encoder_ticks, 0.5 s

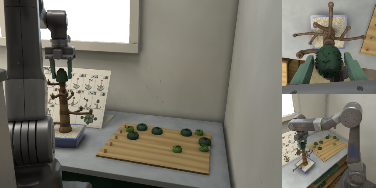R joints -17 25 79 0 76 -166, 535 80 298, 1 0 -100, 6 -100 0, 55. Torso joints 465. Base. Camera -518 -308 555, 95 5 -29, 6 -100 2
1850,2333,2944,2046,2911,157,55,465,0,0,2048

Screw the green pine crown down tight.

1850,2334,2945,2046,2910,165,40,465,0,0,2048
